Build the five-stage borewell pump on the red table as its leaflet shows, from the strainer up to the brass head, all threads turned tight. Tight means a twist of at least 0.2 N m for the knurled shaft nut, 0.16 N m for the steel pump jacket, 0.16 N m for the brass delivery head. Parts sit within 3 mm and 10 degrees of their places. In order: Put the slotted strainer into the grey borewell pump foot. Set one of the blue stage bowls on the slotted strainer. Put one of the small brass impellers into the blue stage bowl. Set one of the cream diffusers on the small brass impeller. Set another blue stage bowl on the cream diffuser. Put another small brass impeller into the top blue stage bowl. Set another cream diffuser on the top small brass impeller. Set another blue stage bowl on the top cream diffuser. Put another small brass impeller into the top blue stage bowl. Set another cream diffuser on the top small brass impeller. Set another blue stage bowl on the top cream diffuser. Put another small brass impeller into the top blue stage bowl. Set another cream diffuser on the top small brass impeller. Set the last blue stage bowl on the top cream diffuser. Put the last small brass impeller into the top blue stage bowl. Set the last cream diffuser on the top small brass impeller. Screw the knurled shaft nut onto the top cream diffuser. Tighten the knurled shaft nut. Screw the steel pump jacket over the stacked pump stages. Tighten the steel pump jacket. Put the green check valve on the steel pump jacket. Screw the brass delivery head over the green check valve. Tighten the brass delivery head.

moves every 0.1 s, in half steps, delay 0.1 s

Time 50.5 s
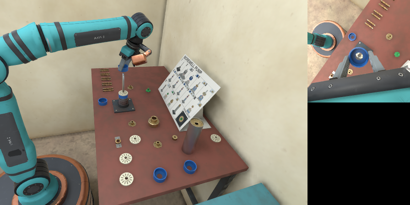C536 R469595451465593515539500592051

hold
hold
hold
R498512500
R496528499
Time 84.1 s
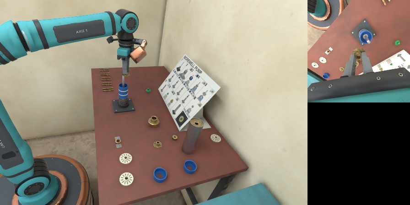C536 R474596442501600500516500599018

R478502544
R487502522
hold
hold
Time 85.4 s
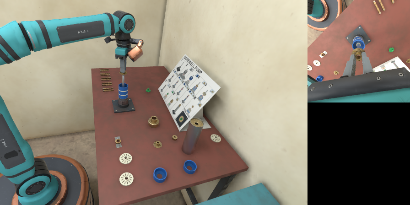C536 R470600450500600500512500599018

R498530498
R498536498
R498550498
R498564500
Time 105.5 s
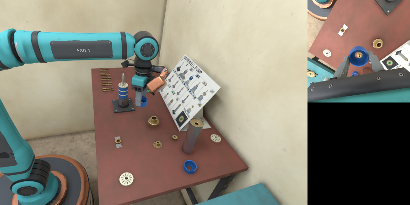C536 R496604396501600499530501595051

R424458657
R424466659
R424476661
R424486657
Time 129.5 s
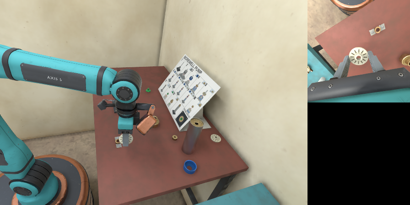C536 R486624361500600499494501600050

R473414652
R472422656
R474428658
R473434660
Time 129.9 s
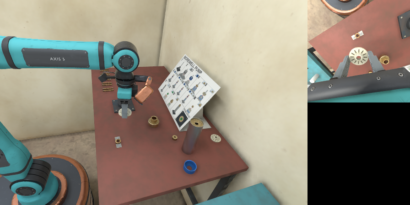C536 R481610384500600499494501600050

R472442664502500500500
R472450666
R471456668
R471464670
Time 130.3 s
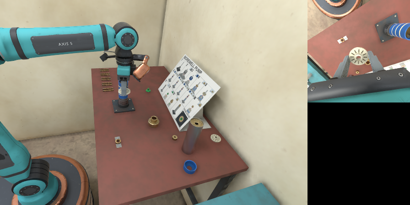C536 R477601409500600499494501600050

R471474670
R470486665
R472494656
R478502628
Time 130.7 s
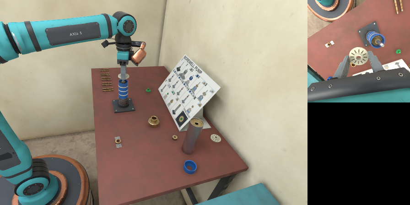C536 R473598435500600499494501600050

R483504595
R490504555
hold
hold
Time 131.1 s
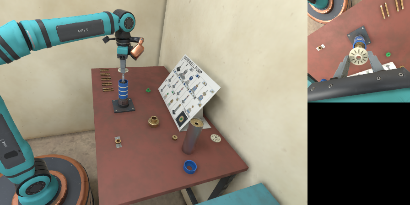C536 R470598450500600500493500600050

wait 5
R497498495
hold
hold
R499506496
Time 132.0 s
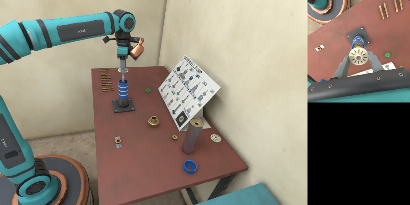C536 R470598450500600500494500600050

R499516496
R499524496
R498526498
R498526498
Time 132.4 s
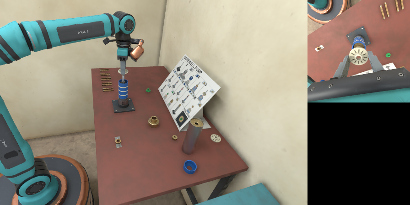C536 R470601450500600500494500600050

R498528500
R498528498
R498530498
R498536498
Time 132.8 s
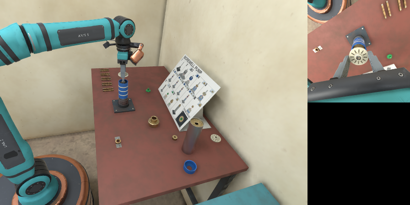C536 R470605450500600500494500600050

R497544497
R496542499
R496534499
R498518498
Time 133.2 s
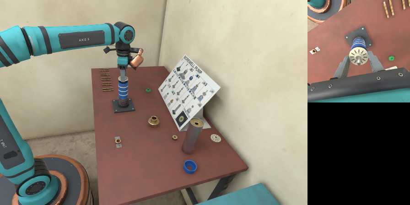C536 R470612450500600500494500600050

R498508498
hold
hold
hold
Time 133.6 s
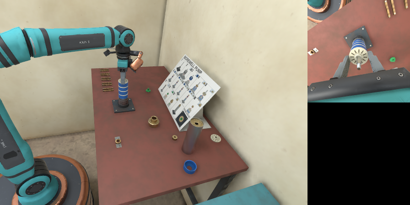C536 R470614450500600500494500600050

R498498498500500500516
hold
hold
hold
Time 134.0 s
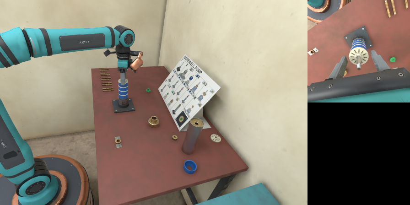C536 R470615450500600500494500600066

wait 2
R496482499
R498462498
R505428489
R518402473
R543394444500502500500
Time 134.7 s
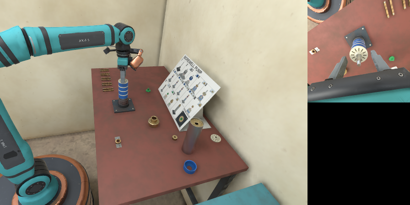C536 R470610450500600500494500600066

R568402413500504500500
R588424388500506500500
R602442373
R607460366500506500500
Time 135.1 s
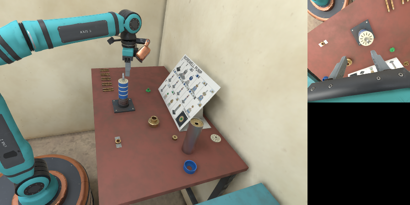C536 R477597442500600500495500600066

R610472362498506500503
R610482360498508500500
R611488358498508498500
R611494358498508498500
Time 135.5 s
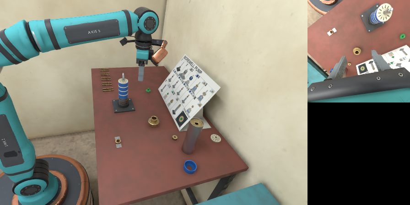C536 R496590419499600501498499600069

R613500359498508498503
R613506359498508500500
R613510359498508500500
R611516358498508500500
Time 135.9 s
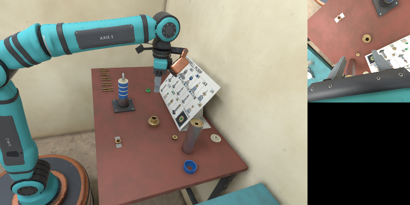C536 R514590398500600501503499600072

R610520360
R610528360498506498500
R610534362498506498503
R607544366498506500500
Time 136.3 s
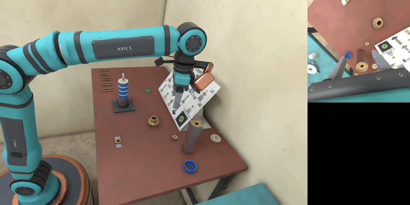C536 R532593377499600501506499600072

R602558371498506500500
R587586392
R566616416498504500500
R540644449
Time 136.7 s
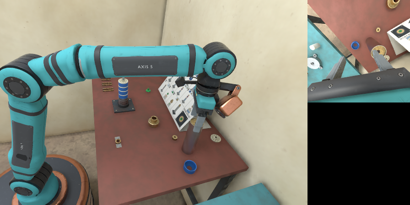C536 R549601358499600501510499600075

R518660475
R506664493
R498656500
R498628502
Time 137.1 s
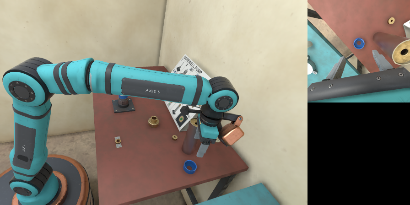C536 R554624351499600500511500599075

R498594500
R498554500500500498500
hold
hold
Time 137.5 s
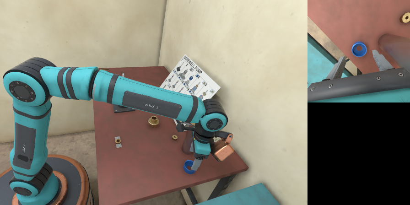C536 R554642351499600500511500599075

R498500502
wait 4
R498496502
R499496504
hold
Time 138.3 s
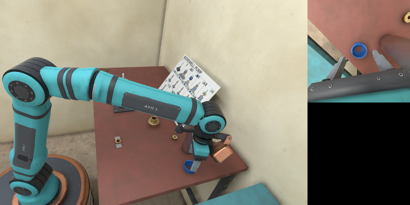C536 R554643351500600500511500599075

hold
hold
hold
R498512500
R498528500
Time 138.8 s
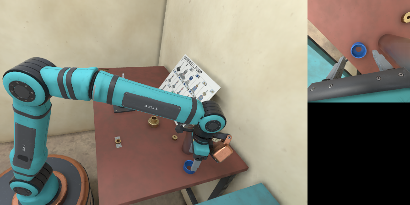C536 R554643352500600500511500599075

R498548500
R498558502
R498552502
R498538502
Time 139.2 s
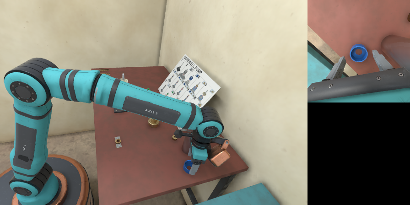C536 R554650352500600500511500599075

R498520500
hold
hold
hold
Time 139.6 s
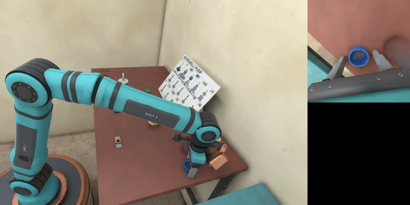C536 R554654352500600500511500599075

R498498502500500500471
hold
hold
hold
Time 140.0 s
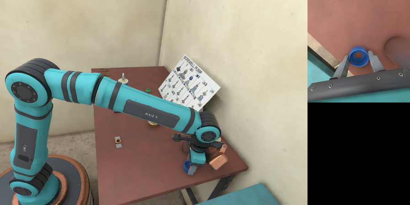C536 R554654352500600500511500599051

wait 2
R498480500
R498460500
R498426500
R498398502
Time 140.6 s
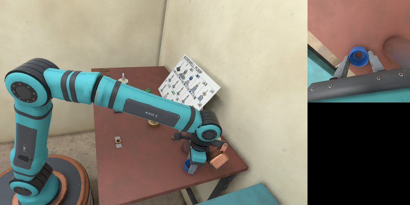C536 R554651352500600500511500599051

R500376502
R500366502
R498362502
R495358505
